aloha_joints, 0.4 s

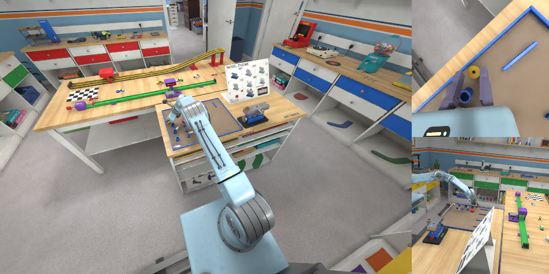R joints -7 70 -13 51 47 60 71, 815 134 49, 33 56 -76, 86 -51 0, 30. Torso joints 470. Base. Camera 13 157 695, 62 -24 -75, -35 -93 0
[-0.124, 1.224, -0.229, 0.894, 0.826, 1.047, 1.237, 0.42, 0.470, 0.000, 0.000, 0.000]

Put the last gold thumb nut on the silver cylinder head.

[-0.126, 1.253, -0.218, 0.886, 0.843, 1.020, 1.230, 0.42, 0.470, 0.000, 0.000, 0.000]
